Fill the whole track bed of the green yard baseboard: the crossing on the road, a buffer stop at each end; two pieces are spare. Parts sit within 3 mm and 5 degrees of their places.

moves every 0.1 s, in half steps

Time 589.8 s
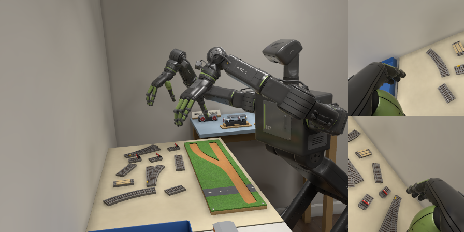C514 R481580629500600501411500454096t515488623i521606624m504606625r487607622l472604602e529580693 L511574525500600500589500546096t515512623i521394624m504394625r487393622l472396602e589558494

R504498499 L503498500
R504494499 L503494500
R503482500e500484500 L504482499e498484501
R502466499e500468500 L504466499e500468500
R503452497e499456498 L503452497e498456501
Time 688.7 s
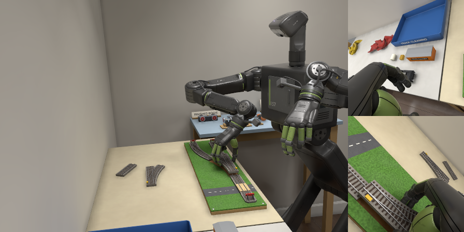C514 R545631564500600500406500467046t515515624i523575625m506576625r490542556l478541551e520570631 L581587474500600500569500573045t515483625i524423625m507422625r490460566l479461559e667561466

hold
R502502509
R503508516500498500500
R503512516
R502514509
R501512502
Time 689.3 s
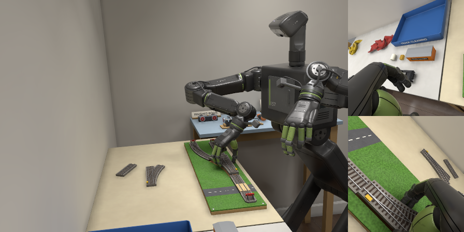C514 R546634566500600500406500466046t515515624i523575625m506576625r490542556l478541551e520572633 L582587474500600500569500573045t515483625i524423625m507422625r490460566l479461559e667561466

R501508502t501510499i500495499m500496499
R501502502t500503500i500498500m500499500
Rt500499500i500501500m500501500
Rt500497500i500503500m500503500
R503496503t500496500i500504500m500504500
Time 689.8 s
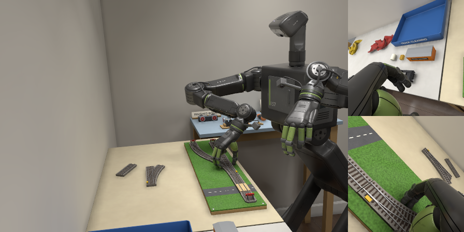C514 R546635566500600500406500466048t515514625i524577626m506577625r490542556l478541551e520573633 L582587474500600500569500573045t515483625i524423625m507422625r490460566l479461559e667561466

R508498503t500497500i500505500m500504500
R512498505t500499500m500503500r500498503l501498503
R511498506t500501500r500498506l500498505
R507498505t500500499i500502500m500502500r500499505l500499504
R500500503t500499500r500500503l500499505
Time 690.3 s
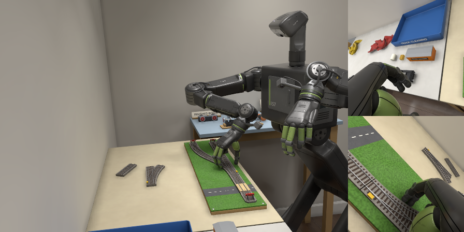C514 R548635567500600500406500466056t515511624i524582626m506582625r490540561l478540555e521573632 L582587474500600500569500573045t515483625i524423625m507422625r490460566l479461559e667561466

R496500501t500499500r500500502
R496498501r500500502l501500504
Rr500500502l501500502
Rr500500502
Rr500500502
R500494503r500500502
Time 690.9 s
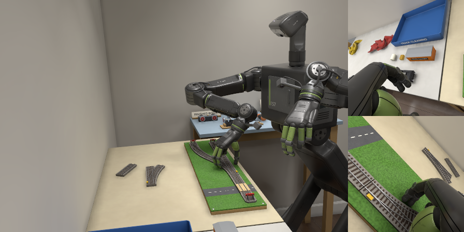C514 R547635566500600500406500466058t515510624i524583626m506583625r490540565l479539559e521573632 L581587474500600500569500573045t515483625i524423625m507422625r490460566l479461559e667561466

R501474504
R500452506
R500434506e496442501
R503422503e499424498 Le501500502
R504406502e500420503
